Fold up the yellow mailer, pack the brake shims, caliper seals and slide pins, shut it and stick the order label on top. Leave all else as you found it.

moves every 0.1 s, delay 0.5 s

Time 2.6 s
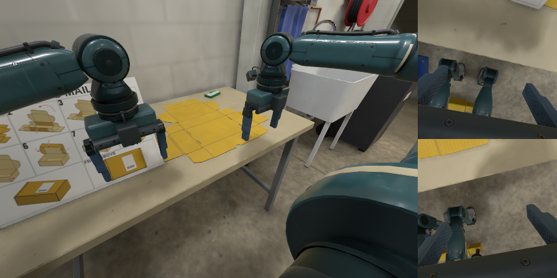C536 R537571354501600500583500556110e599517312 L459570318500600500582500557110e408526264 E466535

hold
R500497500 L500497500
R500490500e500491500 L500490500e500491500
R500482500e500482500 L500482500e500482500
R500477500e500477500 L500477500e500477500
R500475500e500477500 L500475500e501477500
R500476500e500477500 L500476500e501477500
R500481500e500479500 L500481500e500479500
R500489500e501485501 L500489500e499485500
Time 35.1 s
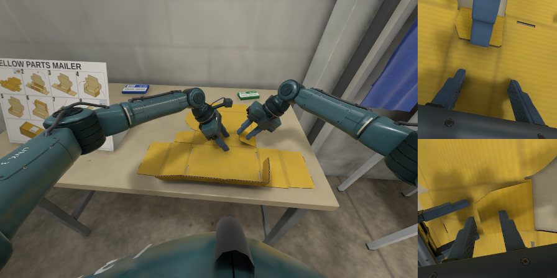C544 R530612366447585505584553492034e593559296 L516617362553584494490500401063e431560316 E506544

R508470494509479493506 L475471479504499510488
R504479495512474495500 L470476473505498513500e470468495
R499485495513472496505 L466477469506498515487
R492496495513471497500 L465479466506498515500
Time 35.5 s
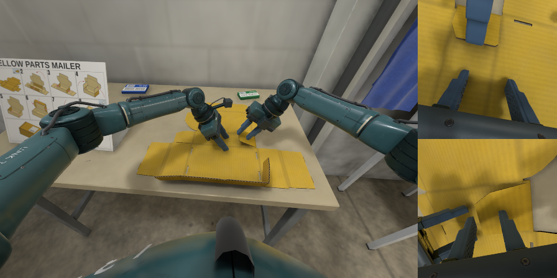C545 R532609365451587505587549492034e593558296 L515616360552585494490499401049e429559315 E506544

R486504497512471497505e492498505 L466482464505498515489
R481512497511470497500 L468486461506498514500
R479514498512470497505 L470491458507499513494
R479516497512471497500 L472496455508499512500
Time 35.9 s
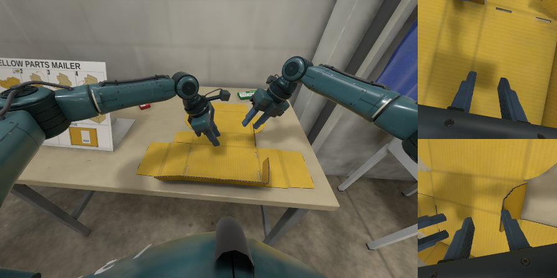C545 R534597363459591504589539526045e595549296 L504603350539592501492505400028e418548314 E506544

R480515498512471497505 L475500455508499511495
R479516498512470497500 L478503458508499512500e498487498
R480516498512471497504 L480507463508500513500
R484517498510476498500 L483510471508501515500
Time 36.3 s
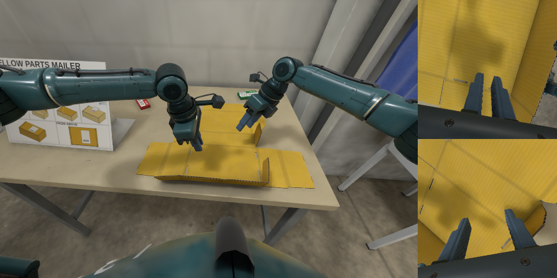C544 R528599362462592502568527568055e592549298 L490595335519597512493513401008e408537310 E506544

R487519499508481498500e491504502 L486512479509501515500
R493520500505489499500e494504501 L488513486509501515500
R496520500e495509500 L487516492508500514500
R499521500 L487521500505500509500
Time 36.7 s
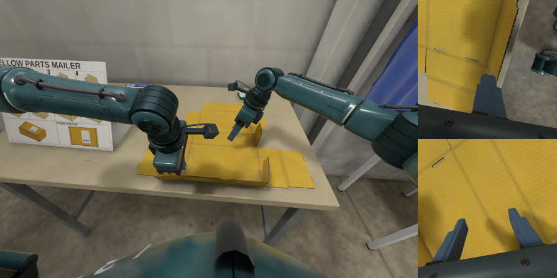C544 R519606361465594502532510594064e586553300 L480595317502597524491524403000e404532307 E506544

R500519500 L486526509
R500513500 L485531515
L486531519
L491520514
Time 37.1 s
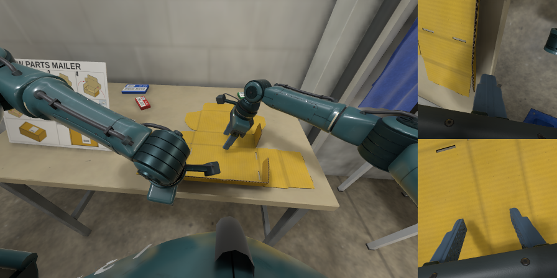C544 R514614360466594503509500600065e582556301 L474600308482591537483534408000e414530312 E506544

hold
hold
hold
hold
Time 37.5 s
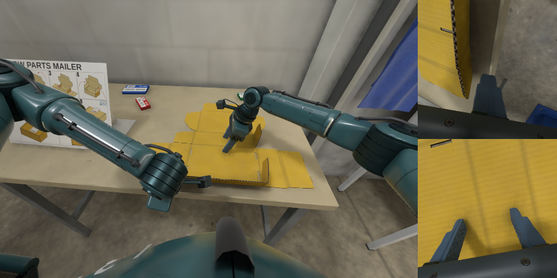C544 R514618361465594503509500600065e581559302 L468612313477589540481536409000e414536314 E506544

hold
L500501502
L501501502
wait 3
L498499519
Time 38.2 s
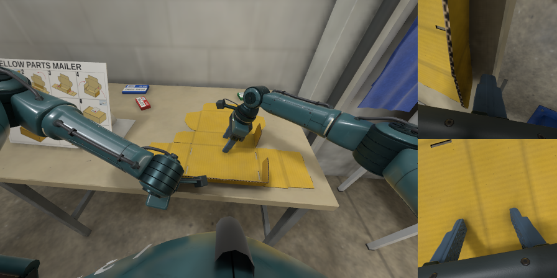C544 R514617361465594503509500600065e581559302 L466615315477589540481536409000e411538312 E506544

L498498535499500498500
L503496536498499492500
L509494529497500487500
L512492523495500484500
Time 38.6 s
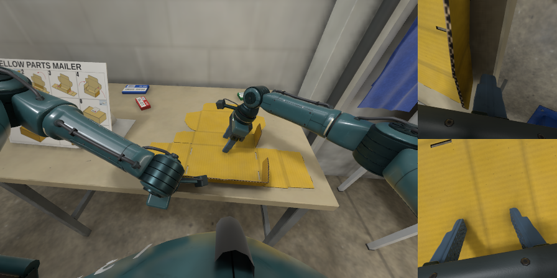C544 R514617361465594503509500600065e581559302 L466615315478589540481536409000e411538313 E506544

L514494518493499484500e484498490
L518496514491500485500e490499494
L522497511490500486500e499501499
L529499505487500491500e512503508
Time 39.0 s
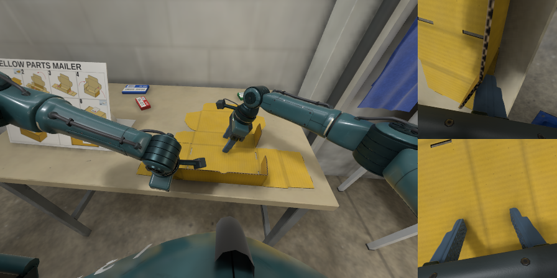C544 R514617361465594503509500600065e581559302 L467614327484591538484535408000e407537310 E506544

L536501499485501496500e526504516
L535504491486502499500e529504516
L528507484489502500500
L519509481494501501500
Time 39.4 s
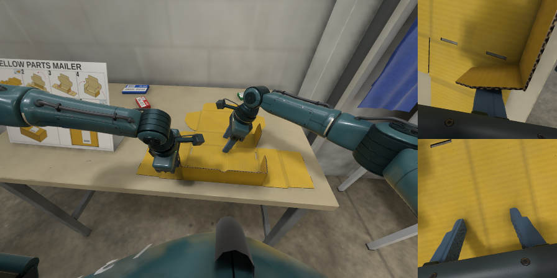C544 R514617361465594503509500600065e581559302 L474612334505596527491528404000e400536306 E506544

L513509481
L506507488
L500502498
L492495511500500499500
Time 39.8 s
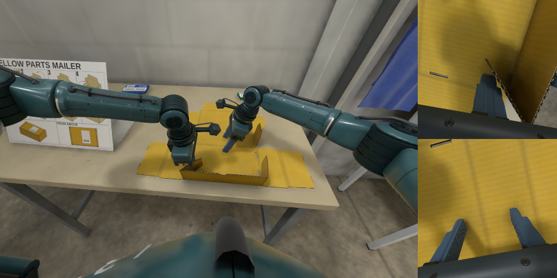C544 R514617361465594503509500600065e581558302 L487611332511599508491509401000e409537311 E506544

L483487522501500499500
L475482520506499499500
L472481512511498499500
L474479503511499499500e473486483
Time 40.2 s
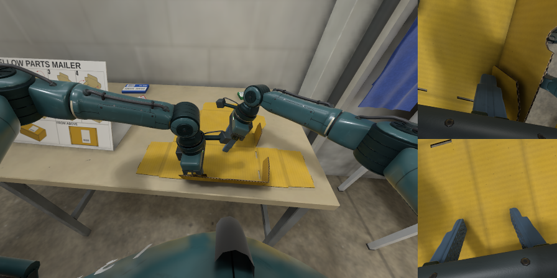C544 R514617361465594503509500600065e581558302 L492613325510599505491506401000e414538314 E506544

L478478500508498500500e476486484
L483480507502492499500e484490488
L486485517496486498510e492494493
L488489528492480497508
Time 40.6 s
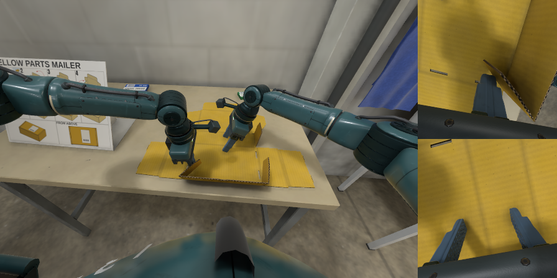C544 R514616361465594503509500600065e581558302 L484607332512599511492512401000e408536311 E506544

L491493534490476497519
L495500532491474497500
L498507527494474499522
L500511523495473499500
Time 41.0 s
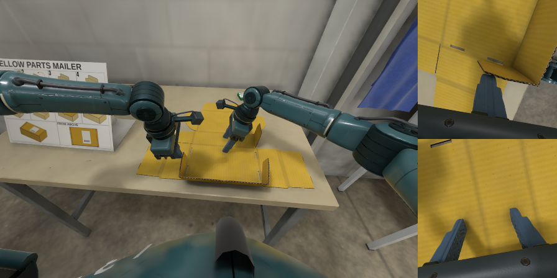C544 R514617361465594503509500600065e581558302 L475599334512597520501520402000e398532304 E506544

L502513523495473499518
L502515523495473499500e518504511
L502515523495474500518e518503510
L503515523495473499500e519505510
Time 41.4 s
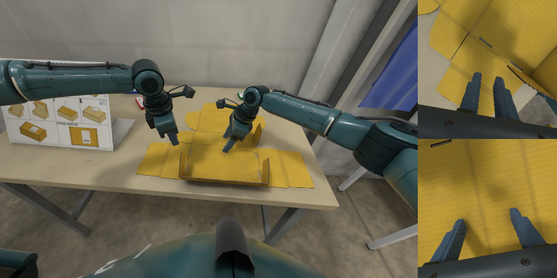C544 R514617361465594503509500600065e581558302 L472597346510599512536507407023e399532305 E506544

L503515522495473499517e518509509
L503515523495473499500e520509509
L503515523495474499517
L503515523495474499500
